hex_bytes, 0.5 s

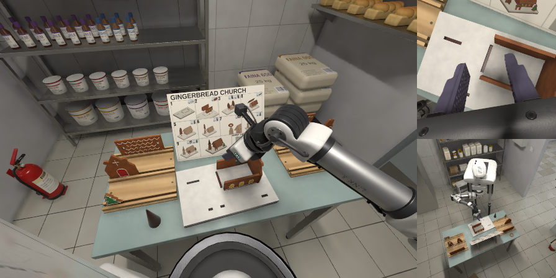R 72 413 332, -34 85 40, 70 -5 71, 43. Base. Head 19 47. Camera 637, 0 73 68, 100 0 0

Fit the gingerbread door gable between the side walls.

C13458A2798C6FC4FC9C1800800800800800
